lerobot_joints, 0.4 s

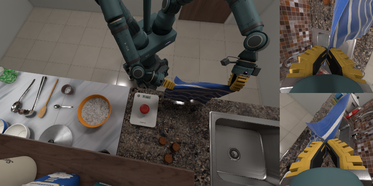R joints 2 9 -20 123 -98 -43 172, 537 -236 232, 68 60 -42, 64 -22 73, 0. L joints -21 43 -6 66 19 40 37, 729 -41 293, 47 -55 -69, -40 56 -72, 0. Torso joints 76. Camera 667 -504 840, -29 17 -94, 58 81 -3
{"right_j1.pos": 2.0, "right_j2.pos": 9.5, "right_j3.pos": -20.1, "right_j4.pos": 123.2, "right_j5.pos": -98.4, "right_j6.pos": -43.1, "right_j7.pos": 172.4, "right_grip.pos": 0, "left_j1.pos": -20.8, "left_j2.pos": 43.2, "left_j3.pos": -6.5, "left_j4.pos": 66.4, "left_j5.pos": 19.1, "left_j6.pos": 39.5, "left_j7.pos": 37.4, "left_grip.pos": 0, "t1.pos": 75.7}

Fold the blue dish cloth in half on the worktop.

{"right_j1.pos": -16.6, "right_j2.pos": 6.3, "right_j3.pos": -37.0, "right_j4.pos": 127.3, "right_j5.pos": -97.1, "right_j6.pos": -43.3, "right_j7.pos": 172.8, "right_grip.pos": 0, "left_j1.pos": -20.0, "left_j2.pos": 38.4, "left_j3.pos": -6.0, "left_j4.pos": 71.6, "left_j5.pos": 19.0, "left_j6.pos": 40.6, "left_j7.pos": 35.6, "left_grip.pos": 0, "t1.pos": 76.2}
